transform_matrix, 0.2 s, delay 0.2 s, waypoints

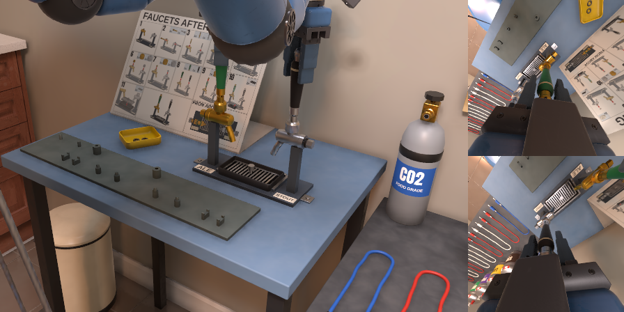R 642 -90 1099, 0 0 -100, 52 86 0, 38. L 641 81 1099, -1 0 -100, 84 54 -1, 38. Base. Camera -143 -435 1360, 76 46 -46, 54 -84 4
right matrix: -0.856 0.516 -0.004 0.642 0.516 0.856 -0.002 -0.090 0.002 -0.003 -1.000 1.099; gripper: 0.038
left matrix: -0.535 0.845 -0.006 0.641 0.845 0.535 0.000 0.081 0.004 -0.005 -1.000 1.099; gripper: 0.038
base: 0.000 0.000 0.000

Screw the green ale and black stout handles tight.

right matrix: -1.000 0.018 -0.003 0.642 0.018 1.000 -0.004 -0.090 0.003 -0.004 -1.000 1.098; gripper: 0.000
left matrix: -0.886 0.464 -0.003 0.641 0.464 0.886 0.001 0.081 0.003 -0.001 -1.000 1.099; gripper: 0.000
